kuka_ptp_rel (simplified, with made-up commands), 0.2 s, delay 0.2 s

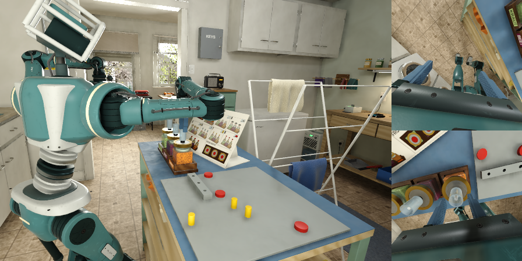R joints 95 54 -82 107 -83 100 -86, 435 -238 210, 0 1 -100, -64 -77 -1, 50. L joints 143 53 -121 120 -57 88 -122, 352 221 288, 0 0 -100, 0 -100 0, 110. Torso joints 425. Base. Camera -436 -784 469, 85 46 -25, 49 -87 3

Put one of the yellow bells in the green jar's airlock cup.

R: PTP_REL {A1 0.16, A2 7.06, A3 0.56, A4 3.21, A5 -0.32, A6 1.24, A7 6.09}
